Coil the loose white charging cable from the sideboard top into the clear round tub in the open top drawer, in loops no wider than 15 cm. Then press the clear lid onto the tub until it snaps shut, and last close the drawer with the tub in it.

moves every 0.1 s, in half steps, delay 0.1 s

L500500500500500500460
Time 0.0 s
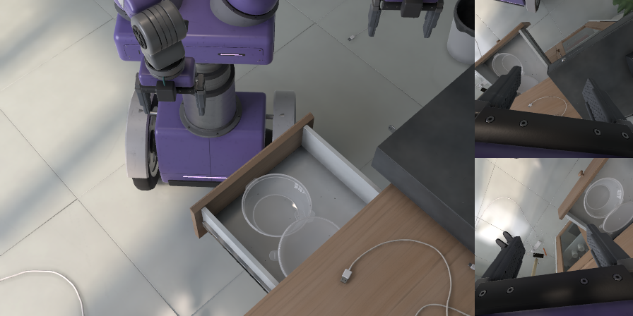C561 R465757424500600500600500495094e427679485 L573741456500600500600500495094e539672522

L494514477498502501460
L485534439492506502460
L478548411490510502500
L477552403488512503460
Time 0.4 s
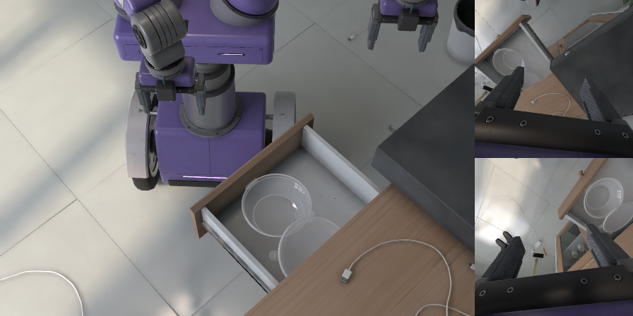C561 R465757424500600500600500495094e427679485 L571746448499600497600501492078e541673518

L476552405488510503469
L477550407487510501500
L477550407487510501500
L476552405487510501500
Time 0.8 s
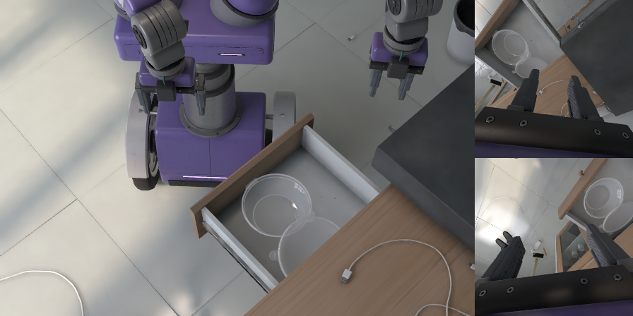C561 R465757424500600500600500495094e427679485 L566758425496599488599502483040e547678501

L477552407486510504500
L477550407486510504500
L479550406487510501500
L477554407487510501500
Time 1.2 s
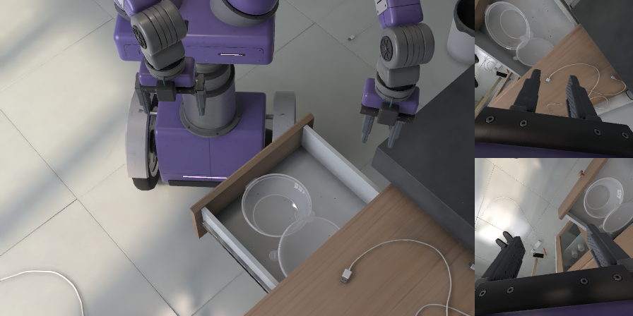C561 R465757424500600500600500495094e427679485 L561768408493598481597502477040e549684489

L479558413488510503500
L480560419488510503500
L483562426489508501500
L485562434491508500500
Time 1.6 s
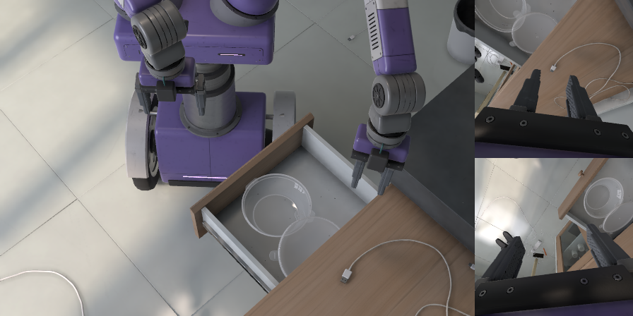C561 R465757424500600500600500495094e427679485 L557780389490596474595502469040e551694475

L486564441492506502500
L488566446492506502500
L489570448494506501500
L487570449494506501500
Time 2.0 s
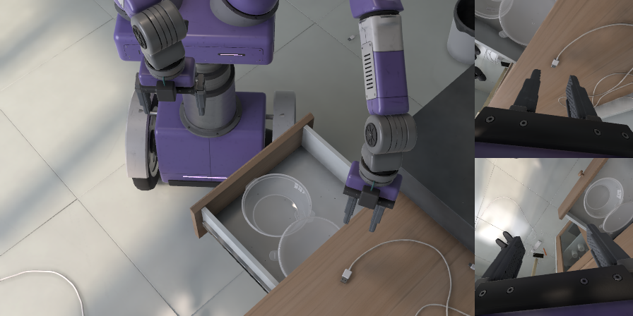C561 R465757424500600500600500495094e427679485 L554794377488594470594501465040e551706464

L487572449492504502500
L488572450492504502500
L492554464
L494524483498502501500
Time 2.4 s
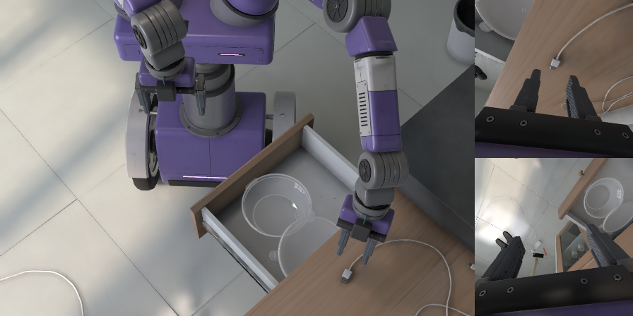C561 R465757424500600500600500495094e427679485 L551809366485593466592500461040e550722455

L498502496
hold
L501500502500500500495
L499510498
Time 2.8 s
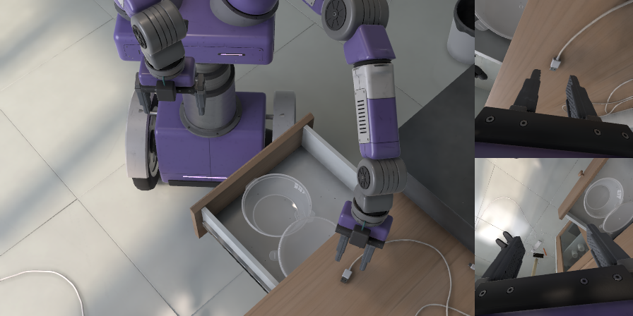C561 R465757424500600500600500495094e427679485 L551811365485593466592500461040e550725453

L500528496499502498500
L500540496499504498500
L500544496500506500500
L499536494
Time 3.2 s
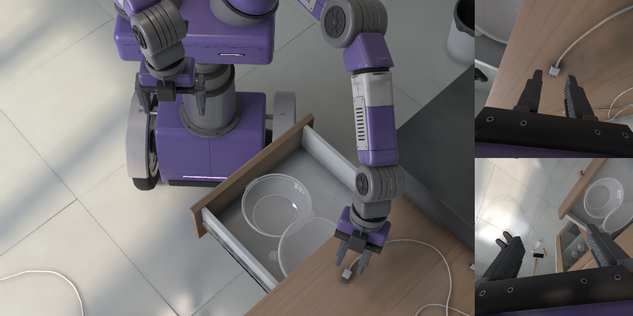C561 R465757424500600500600500495094e427679485 L551817365485593466591500459035e550729452

L498526496
L498518496
L500516496
L498514496
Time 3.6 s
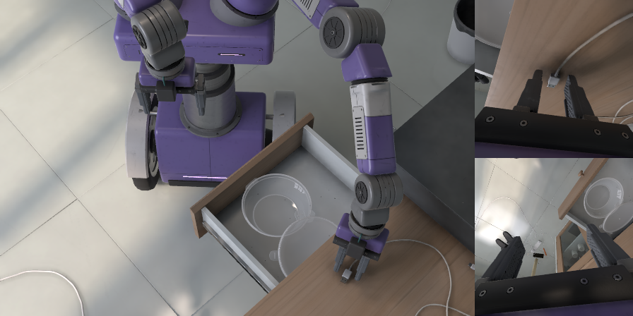C561 R465757424500600500600500495094e427679485 L551822364484593466591500458035e549735450

hold
hold
hold
L499502498
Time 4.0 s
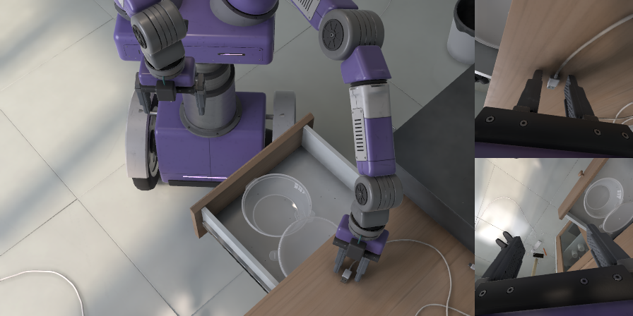C561 R465757424500600500600500495094e427679485 L551823363484593466591500458035e549736450

L499498498500500500465
hold
hold
hold
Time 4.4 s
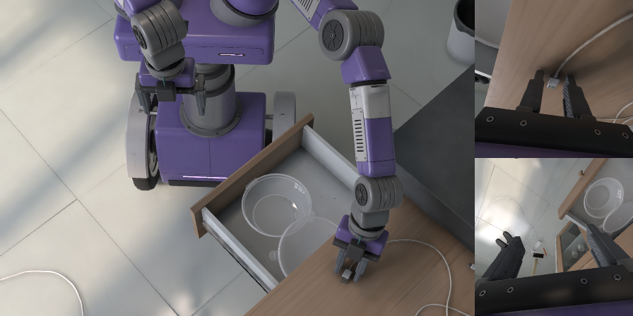C561 R465757424500600500600500495094e427679485 L551823363484593466591500458024e549736450

hold
hold
hold
hold
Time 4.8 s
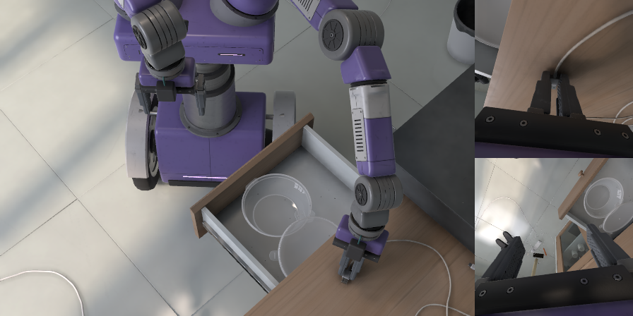C561 R465757424500600500600500495094e427679485 L551823363484593466591500458014e549736450

R510512508508482490466 L500470500495500503500
R521524517518466476500 L499442503489502505500
R527526520519458469500 L497428503487502506500
R528522518515458466500 L489432505488502508500
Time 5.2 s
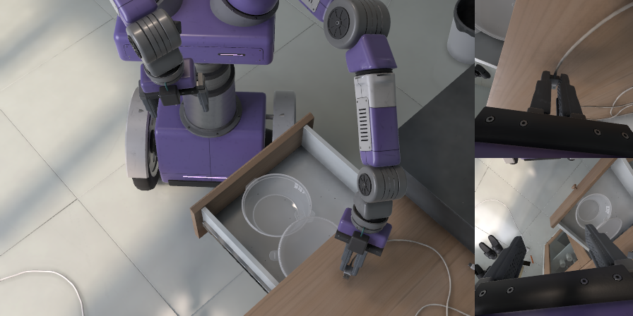C561 R468760426510599509599489510083e425680483 L551815364482591461590500457014e551730452

R531518514511460462500 L481430507488504508500
R532512512507462459500 L470428512485504511500
R530508508503462459500 L456426514482504513500
R529506504500464458500 L448426517480504514500
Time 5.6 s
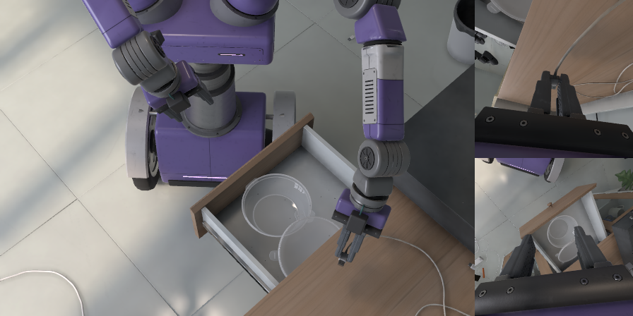C561 R474763429532592523585461536060e419684477 L546799365476585453590501455014e555718459

R528502498497468455500 L444426517479504512500
R526498495492470453500 L442426518479504512500
R524494491487474453500 L440426519482504513500
R525492486483476453500 L440426519480504514500
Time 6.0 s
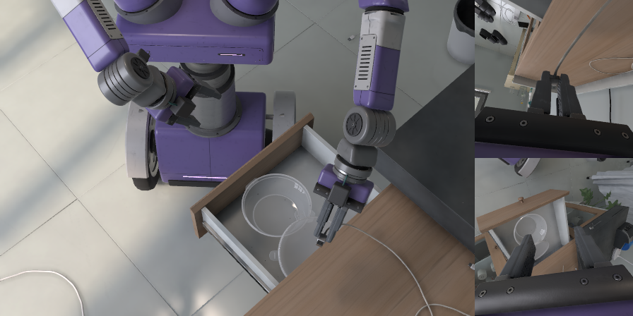C561 R480763429554579530557440555060e413690471 L534784369467574441588501453014e558707469

R522488481480480452500 L439426520480504514500
R518486476475484452500 L439428520479504512500
R513484472472488454500 L437430520479504512500
R509482467470490454500 L436434523480504514500
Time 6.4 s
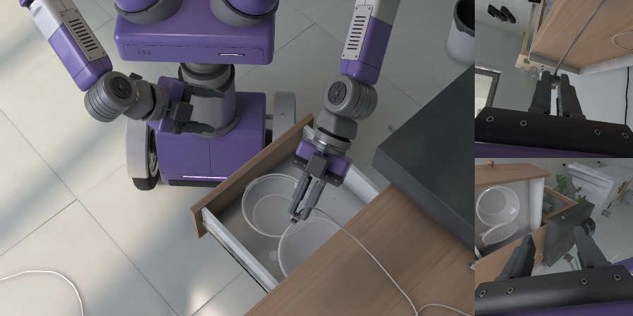C561 R485761424575560528526435571060e404697467 L521768373460561432587502450014e561700478

R505482463466494456500 L436438523478504515500
R501482460463498458500 L433442522476506515500
R496480458462502460500 L432444525476506515500
R492480453461506463500 L434446524474506516500
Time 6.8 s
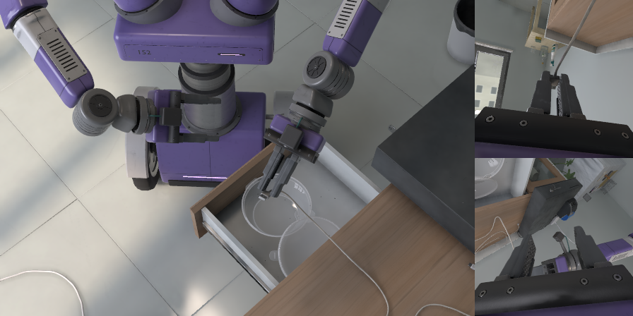C561 R485757416590539518504450586060e395706464 L506755378452545425585502447014e565699484

R485480449457510465500 L432448525474504516500
R479482446456514467500 L432450525474504514500
R472482445456518472500 L429450528474504514500
R469484444455520475500 L430450530474506516500
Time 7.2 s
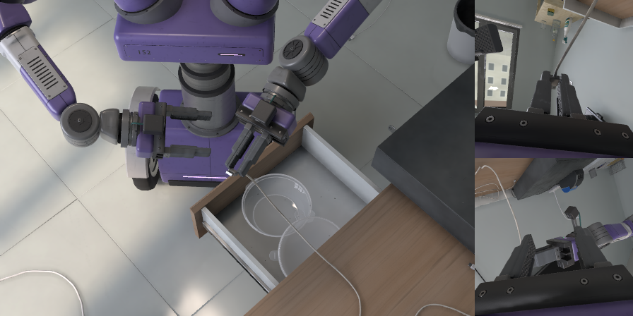C561 R482753405598519502503478598060e385717463 L492744383446524420583501444014e570705485

R465486443454524477500 L430452530474506516500
R461490445458526482500 L436456528476506515500
R473494466473516490500 L457472518
R490496487489506496500 L485490507495500503500
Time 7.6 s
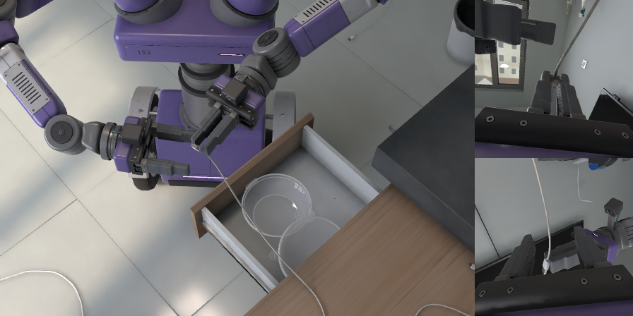C561 R475750394598501482518507598060e376730464 L478734389441504419581500441014e572712480

hold
hold
hold
hold
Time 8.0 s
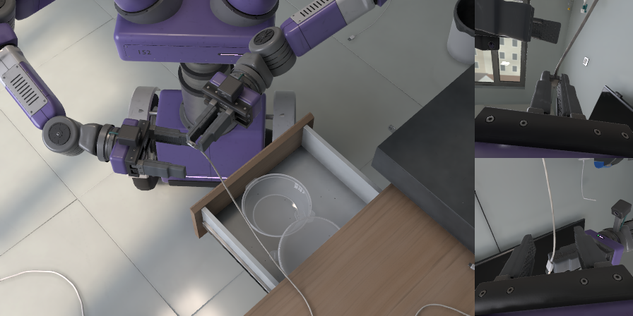C561 R474750393598500481519509598060e375732464 L477733390442503419581499441014e571712479

hold
L501500497
hold
hold
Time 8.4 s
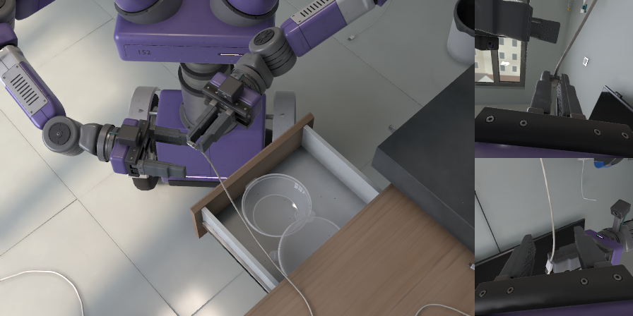C561 R474750393598500481519509598060e375732464 L478733389442503419581499442014e571712479

hold
Le495488503
Le484466508
L498500501e472450511
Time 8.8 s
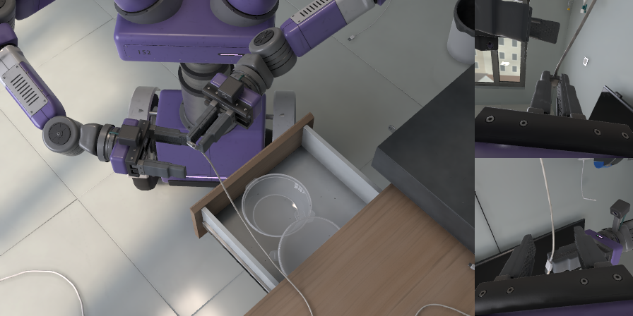C561 R474750393598500481519509598060e375732464 L478733389442503419581499442014e571711479

Le466446512
Le462446513
Le459448512
Le457450511
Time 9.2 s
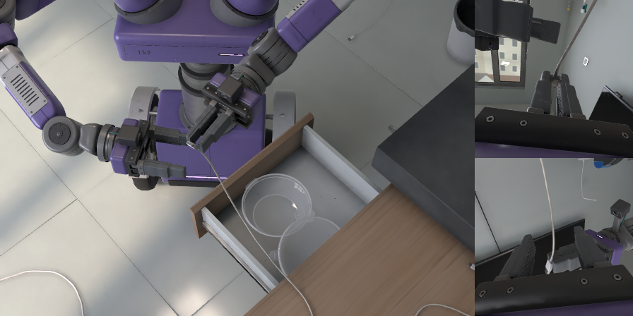C561 R474750393598500481519509598060e375732464 L477734389442503419581499441014e564701481

Le456454509
Le456458509
Le456462509
Le456466509
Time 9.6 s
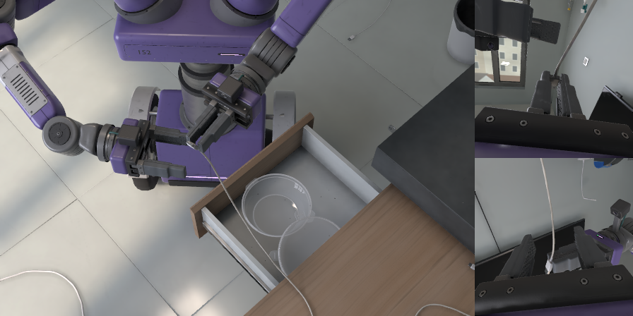C561 R474750393598500481519509598060e375732464 L477734389442503419581499441014e555691483

Le457470507
Le461474507
hold
hold
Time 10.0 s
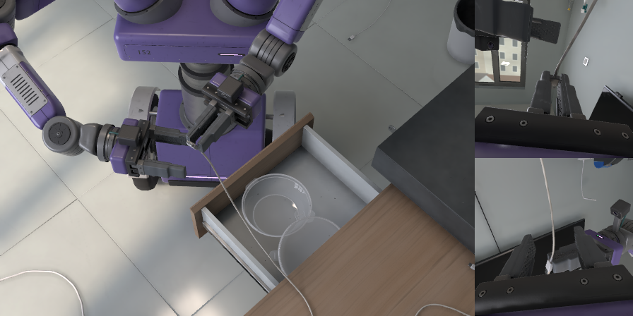C561 R474750393598500481519509598060e375732464 L477733389441503419581499441014e546685484

hold
hold
L500500500
R506500499500500500480
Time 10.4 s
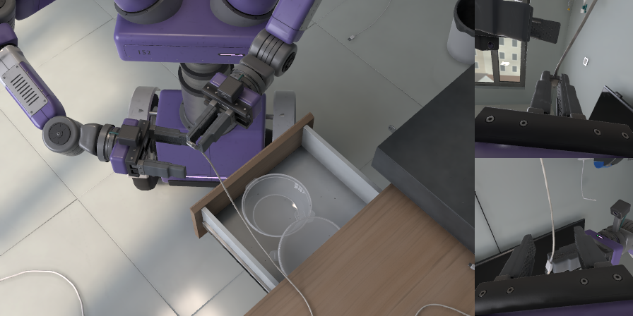C561 R474750393598500481519509598060e375732464 L477734389442503419581499442014e545684485

R534502493
R562502487500500500465
R574502483
R568502484
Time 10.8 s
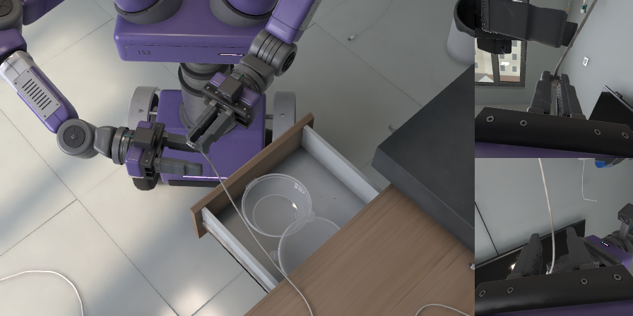C561 R483750391598500481519509598031e379733461 L478733389442503419581499442014e545684485

R559502488
R549500491500500500475
R528500494
hold
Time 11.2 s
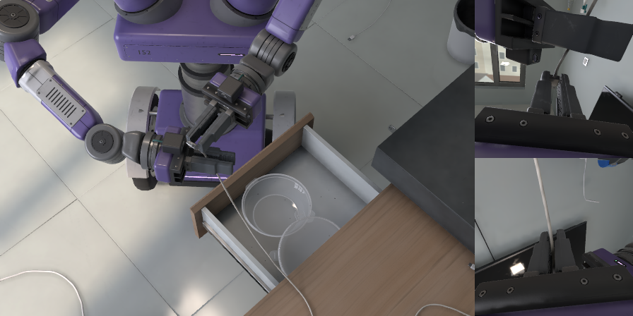C561 R495750389598500481518509598007e388736455 L478734389442503419581499442014e545684485

hold
hold
hold
L500498500500502500514
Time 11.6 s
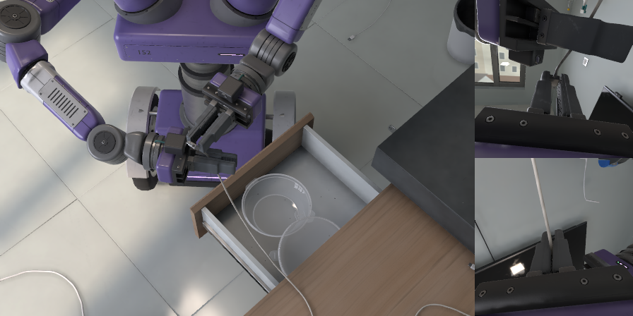C561 R495750389598500481519509598006e388736455 L478734389442504419581499442014e545684485

L502498504
L514496520
L531494534
L553502528500502500500
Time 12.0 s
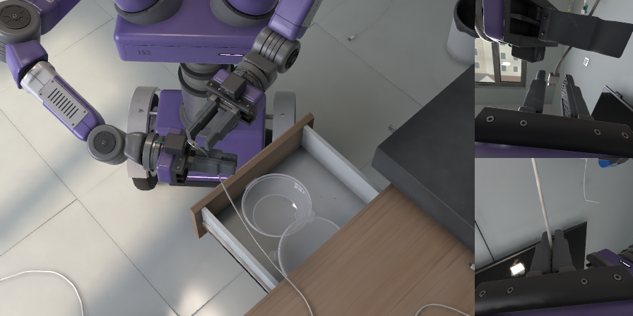C561 R495750389598500481519509598006e388736455 L480733392441504419581499441028e546683487

L568514513502504499500
L582526495505508497500
L584534487505510496540
L574546488505510496540
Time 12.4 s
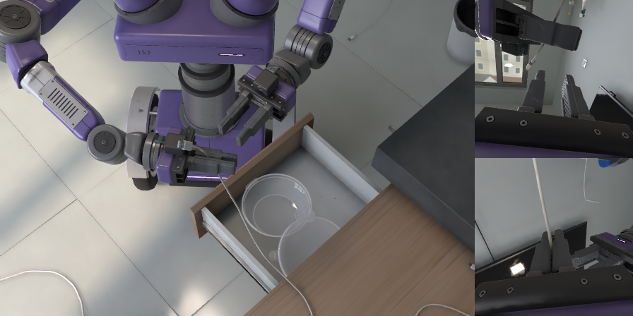C561 R495750389598500481519509598006e388736455 L495736394438506422578500438035e549682493

L558560491505510496528
R500500500 L531576496505510496500
L514590502505510496500
L500598504505510496500
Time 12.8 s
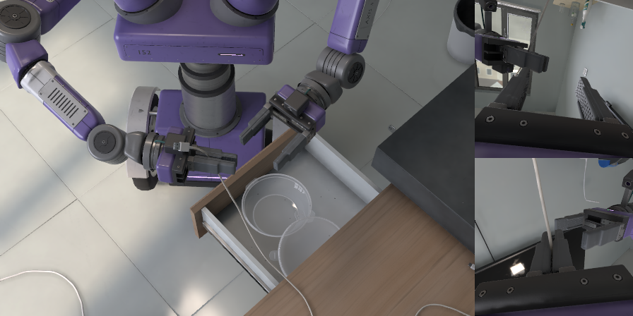C561 R495750389598500481519509598006e388736455 L505750393432510427573500432070e556689488

L495600504506510495500
L486598498506510493500
L479594488506512493500
L468592479506512495500
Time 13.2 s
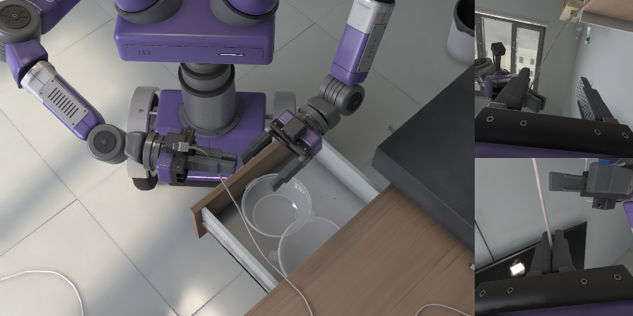C561 R495750389598500481519509598006e388736455 L503771393427516433568499426070e561701477

L465584477506512495500
L477552484505508496500
L492518493
L500500500
